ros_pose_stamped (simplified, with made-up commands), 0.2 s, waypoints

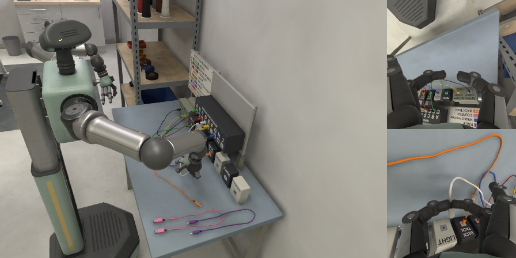R 511 -261 84, 6 38 -92, -34 88 34, 0, tips 0 -11 129, 23 77 145, 0 7 131, -23 88 141. L 266 441 155, 28 -27 -92, 52 85 -9, 18, tips 0 19 129, 23 -101 131, 0 -17 130, -23 -96 135. Base. Camera 99 -1102 1020, 36 73 -59, 92 -39 8
right_pose: {position: {x: 0.5110, y: -0.2609, z: 0.0841}, orientation: {x: -0.164, y: 0.967, z: 0.185, w: 0.065}}
right_gripper: {position: 0.0000}
right_thumb: {thumb_x: 0.0000, thumb_y: -0.0109, thumb_z: 0.1292}
right_index: {index_x: 0.0230, index_y: 0.0769, index_z: 0.1453}
right_middle: {middle_x: 0.0000, middle_y: 0.0066, middle_z: 0.1309}
right_ring: {ring_x: -0.0230, ring_y: 0.0878, ring_z: 0.1408}
left_pose: {position: {x: 0.2660, y: 0.4406, z: 0.1545}, orientation: {x: 0.258, y: 0.946, z: -0.094, w: 0.173}}
left_gripper: {position: 0.0182}
left_thumb: {thumb_x: 0.0000, thumb_y: 0.0187, thumb_z: 0.1290}
left_index: {index_x: 0.0230, index_y: -0.1006, index_z: 0.1310}
left_middle: {middle_x: 0.0000, middle_y: -0.0172, middle_z: 0.1304}
left_ring: {ring_x: -0.0230, ring_y: -0.0958, ring_z: 0.1350}
base: {forward: 0.0000, left: 0.0000, turn_left: 0.000}

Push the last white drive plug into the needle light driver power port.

right_pose: {position: {x: 0.5852, y: -0.2551, z: 0.0496}, orientation: {x: -0.024, y: 0.976, z: 0.200, w: 0.087}}
right_gripper: {position: 0.0004}
right_thumb: {thumb_x: 0.0000, thumb_y: -0.0014, thumb_z: 0.1227}
right_middle: {middle_x: 0.0000, middle_y: -0.0084, middle_z: 0.1209}
right_ring: {ring_x: -0.0230, ring_y: 0.0888, ring_z: 0.1398}
left_pose: {position: {x: 0.2662, y: 0.4415, z: 0.1542}, orientation: {x: 0.258, y: 0.946, z: -0.095, w: 0.173}}
left_gripper: {position: 0.0176}
left_thumb: {thumb_x: 0.0000, thumb_y: 0.0179, thumb_z: 0.1283}
left_index: {index_x: 0.0230, index_y: -0.1033, index_z: 0.1284}
left_middle: {middle_x: 0.0000, middle_y: -0.0173, middle_z: 0.1307}
left_ring: {ring_x: -0.0230, ring_y: -0.1005, ring_z: 0.1307}
base: {forward: 0.0001, left: -0.0001, turn_left: -0.001}
